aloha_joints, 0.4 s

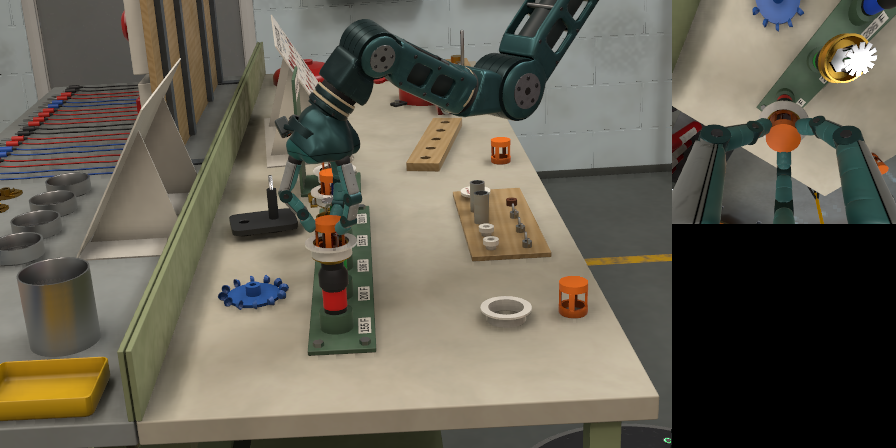R joints -41 38 81 -15 -82 -156, 515 341 172, 0 3 -100, -97 -25 -1, 34, tips 0 -25 151, 21 12 151, -23 13 151. Torso joints 697. Base. Camera 346 1665 668, 11 -93 -35, -99 -9 -7
[-0.710, 0.670, 1.409, -0.270, -1.425, -2.727, 0.23, 0.000, -0.025, 0.151, 0.021, 0.012, 0.151, -0.023, 0.013, 0.151, 0.697, 0.000, 0.000, 0.000]

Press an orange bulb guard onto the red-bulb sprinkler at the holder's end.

[-0.710, 0.664, 1.356, -0.272, -1.373, -2.713, 0.13, 0.000, 0.002, 0.137, -0.011, -0.005, 0.131, 0.011, -0.007, 0.129, 0.696, 0.000, 0.000, 0.000]
